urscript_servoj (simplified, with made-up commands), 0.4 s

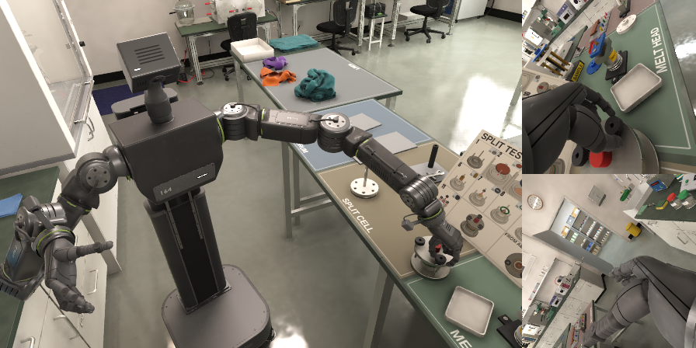R joints 16 54 19 142 49 -67 132, 476 -271 409, 69 73 5, 71 -65 -27, 81, tips 13 -10 103, 18 89 104, 3 90 105, -11 90 102, -24 88 86. L joints 84 50 -98 51 78 -44 28, 673 471 91, 0 0 -100, -95 -33 0, 17, tips 8 -19 105, 17 -59 106, 6 -38 62, -8 -35 55, -18 -33 50. Torso joints 743. Base. Camera 936 -199 852, -70 39 -60, 54 84 -8
right: servoj([0.2757, 0.9421, 0.3302, 2.4698, 0.8478, -1.1714, 2.3033])
right: rq_move(0)
right: set_thumb([0.013, -0.010, 0.103])
right: set_index([0.018, 0.089, 0.104])
right: set_middle([0.003, 0.090, 0.105])
right: set_ring([-0.011, 0.090, 0.102])
right: set_little([-0.024, 0.088, 0.086])
left: servoj([1.4728, 0.8664, -1.7137, 0.8844, 1.3605, -0.7684, 0.4967])
left: rq_move(201)
left: set_thumb([0.008, -0.019, 0.105])
left: set_index([0.017, -0.059, 0.106])
left: set_middle([0.006, -0.038, 0.062])
left: set_ring([-0.008, -0.035, 0.055])
left: set_little([-0.018, -0.033, 0.050])
set_torso([0.743])
set_base([0.000, 0.000, 0.0000])

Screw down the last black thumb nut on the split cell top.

left: rq_move(255)
left: set_thumb([0.012, -0.034, 0.101])
left: set_index([0.014, -0.042, 0.102])
left: set_ring([-0.008, -0.035, 0.054])
